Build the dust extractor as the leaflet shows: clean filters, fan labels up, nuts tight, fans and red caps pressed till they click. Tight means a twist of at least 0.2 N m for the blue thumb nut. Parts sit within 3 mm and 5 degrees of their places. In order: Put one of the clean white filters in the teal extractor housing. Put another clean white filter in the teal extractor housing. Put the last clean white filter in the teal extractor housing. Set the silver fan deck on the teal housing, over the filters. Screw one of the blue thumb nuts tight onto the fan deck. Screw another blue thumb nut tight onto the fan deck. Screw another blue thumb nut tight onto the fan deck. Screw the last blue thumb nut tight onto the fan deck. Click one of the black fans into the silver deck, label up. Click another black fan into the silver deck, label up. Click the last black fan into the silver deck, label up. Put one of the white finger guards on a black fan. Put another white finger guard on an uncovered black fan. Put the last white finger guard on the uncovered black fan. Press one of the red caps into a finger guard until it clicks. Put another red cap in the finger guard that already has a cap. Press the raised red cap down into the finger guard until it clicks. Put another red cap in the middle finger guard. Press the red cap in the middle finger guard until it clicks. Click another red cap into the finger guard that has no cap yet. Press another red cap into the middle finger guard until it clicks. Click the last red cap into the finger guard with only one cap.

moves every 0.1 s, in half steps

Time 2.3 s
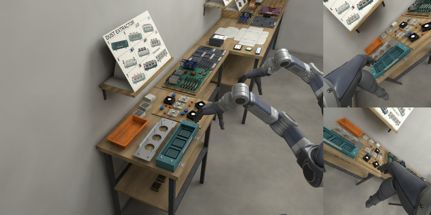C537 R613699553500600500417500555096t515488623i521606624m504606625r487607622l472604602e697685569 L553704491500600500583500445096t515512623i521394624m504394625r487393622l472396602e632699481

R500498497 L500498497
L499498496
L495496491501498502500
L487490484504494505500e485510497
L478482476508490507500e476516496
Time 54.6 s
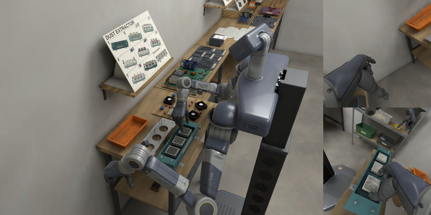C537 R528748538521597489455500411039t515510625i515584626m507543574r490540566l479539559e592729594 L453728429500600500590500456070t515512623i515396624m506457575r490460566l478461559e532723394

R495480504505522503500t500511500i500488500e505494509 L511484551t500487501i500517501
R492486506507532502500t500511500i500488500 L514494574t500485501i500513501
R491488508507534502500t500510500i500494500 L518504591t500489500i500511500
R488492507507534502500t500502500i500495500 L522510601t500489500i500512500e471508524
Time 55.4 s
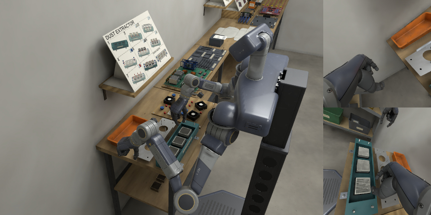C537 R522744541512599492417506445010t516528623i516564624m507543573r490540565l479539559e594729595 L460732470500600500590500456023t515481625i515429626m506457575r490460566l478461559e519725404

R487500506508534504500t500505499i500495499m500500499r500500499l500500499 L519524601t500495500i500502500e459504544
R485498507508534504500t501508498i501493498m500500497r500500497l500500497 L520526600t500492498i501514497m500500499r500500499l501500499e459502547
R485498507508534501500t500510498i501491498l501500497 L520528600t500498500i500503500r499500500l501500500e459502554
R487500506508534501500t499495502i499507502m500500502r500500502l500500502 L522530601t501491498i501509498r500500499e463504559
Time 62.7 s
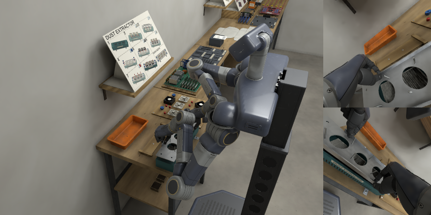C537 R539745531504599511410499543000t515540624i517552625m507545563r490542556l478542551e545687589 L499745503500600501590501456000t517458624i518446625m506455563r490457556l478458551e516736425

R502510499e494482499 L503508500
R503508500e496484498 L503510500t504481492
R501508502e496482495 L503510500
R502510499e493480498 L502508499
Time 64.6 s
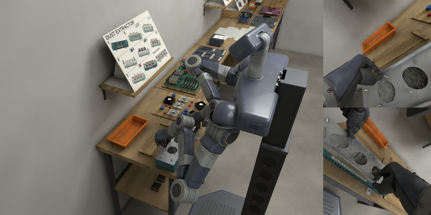C537 R540751531504599511410499544000t516540624i520552625m507545563r490543556l478542551e542680585 L499751503500600501590501456000t517458624i519446625m506455563r490457556l478458551e520737421

R498482501t500499500i500501500 L502482496t500501500i499500500
R497468505t500499500i500502500e508458509 L498470491t499502500i499498500e494500505
R490454519498494501500t500498500i500503500e526422528 L483468470t499503500i500497500e496490483
R481448537497490500500t500498499i500505500e562418563 L468472446t499504500i500497500
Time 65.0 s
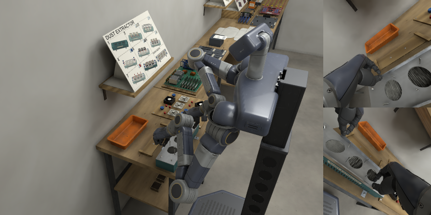C537 R538745533504599510409499542000t516538624i520554625m507545563r490543556l478542551e544671588 L497747500500600502590501456000t517460624i519444626m506455563r490457556l478458551e519736420

R467460558497486500500t499489500i498512500m500499505r500499502l500499501e603440594 L456474428t499511500i498491500m500501505r500501502l500501501
R457476577496484501500t499481500i497519500m500499506r500498506l501498505e634456597 L452474420497502500500t499510500i498493500m500502507r500502506l501503503
R454494585496482501500t499482500i497519500m500500507r500499504l500498504e640466582 L451472416t499507500i498495500m500502507r500501504l501502505
R451508585496482501500i498512500m500500506r500499507l501498506e626478559 L448470416i498498500m500500506r500501503l500501503
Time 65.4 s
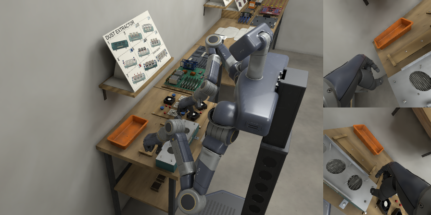C537 R529740549503600508405500531022t515521624i517572626m507544569r490541560l478540554e570660607 L486741483500600500589500455009t516470625i517436626m507457569r490459561l479461554e526731406

R451518585496482501500i498505500m500500505e612500542 L448470416m500500502r500500502l500500502
R451524585496482501500t500498500r500499505l501500504e599526535 L448470416m500500502l500500502
R451526585496484501500i499501500l500500502e579534526 L448470416m500499502r500500502
R451526585494484502500m499500501e550514510 L448470416m500499502r500500502l501500502
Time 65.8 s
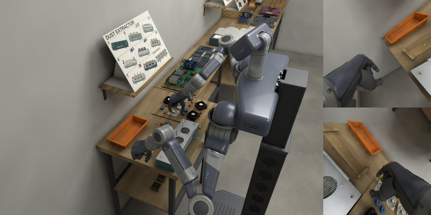C537 R517744567502600505402501518029t515516624i515577626m507544573r490540566l479539559e591662615 L475734465500600501589500455010t516471625i515435626m507457573r490459563l478461557e532725396

R452524584494482502500 L448472416r500500502
R452522584496482501500m500500501e514500501 L448472416r500500502l501500502
R451522585496482501500e501510502 L449474413
R451522582497484503500 L448478416498502501500l500500501
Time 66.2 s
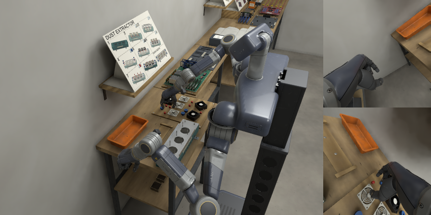C537 R505750588501600501400501503030t515516624i515578626m506544574r490540566l479539559e595662615 L461728443500600500589500455011t515471625i515435626m507456574r490459565l479461559e534720390

R456520575497484503500 L452490423r500501501
R463522565497486503500 L458500431
R473522546498490501500 L471506446
R486522527 L482510466
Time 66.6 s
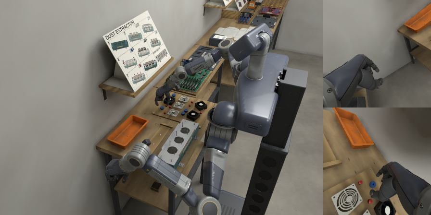C537 R497755601501600499400501495030t515516624i515578626m506544574r490540566l479539559e593670616 L453728430500600500589500454011t515471625i515435626m507456574r490460566l479461560e535717388

R495512512501498502500 L490506482
hold
hold
hold
L503500500
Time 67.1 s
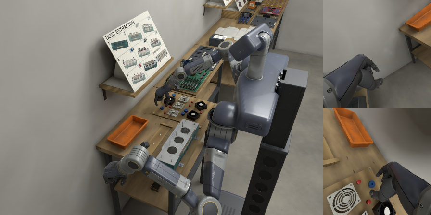C537 R497756602500600500400500494030t515516624i515578626m506544574r490540566l479539559e592672616 L452729429500600500589500455011t515471625i515435626m507456574r490460566l479461560e535717389

L503500500499500498500
L504500502
hold
hold
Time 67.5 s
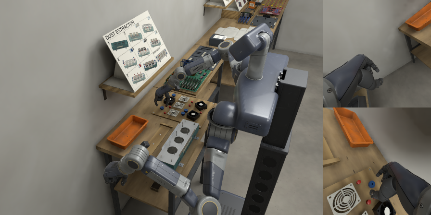C537 R497757601500600500400500494030t515516624i515578626m506544574r490540566l479539559e592672616 L452729429500600499589499455011t515471625i515435626m507456574r490460566l479461560e535717388

hold
R503502500t500505500i500495500
R504506502
R504512502i500495500
R503516500t500504500i500494500e494504499
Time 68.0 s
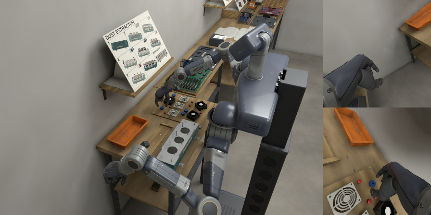C537 R497758602500600500400500494023t515520624i515573626m506544574r490540566l479539559e593673616 L452729429500600499589499455011t515471625i515435626m507456574r490460566l479461560e535717389

R502518499
R502518499t500503500i500494500
R502516499t500504500i500494500
R502510499i500494500
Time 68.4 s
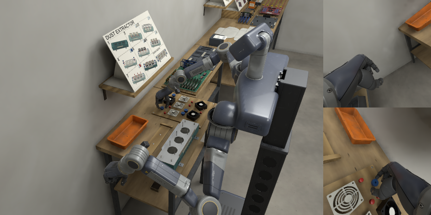C537 R497762602500600500400500494017t515523624i515568626m507544574r490540566l479539559e591675616 L452729429500600499589499455011t515471625i515435626m507456574r490460566l479461560e535717389

Rt500504500i500494500
Rt500504500i501494500
Rt500501500i500497499
Rt500506499i501493498m500500499r500500499l500500499
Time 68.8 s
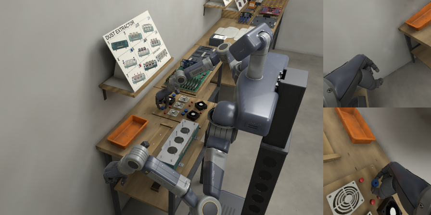C537 R497763602500600500400500494012t515526625i515562626m507544574r490540566l479539559e591675616 L452729429500600499589499455011t515471625i515435626m507456574r490460566l479461560e535717389

Rt501512497i502488496m500500497r500500497l501500498
Rt501515496i502486495l501500497
Rm500500497r500500497
Rt502516496i502486495m500500497r500500497l501500497
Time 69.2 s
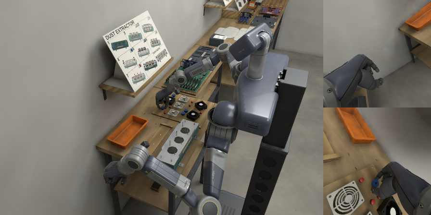C537 R497763602500600500400500494011t515527624i515561625m507544572r491540563l479539557e591675616 L452729429500600499589499455011t515471625i515435626m507456574r490460566l479461560e535717389

R501496502m500500497
R501482502m500500497r500500497l500501498
R503468495500498500500m500500497r499500497l500500498
R506466466500492500500
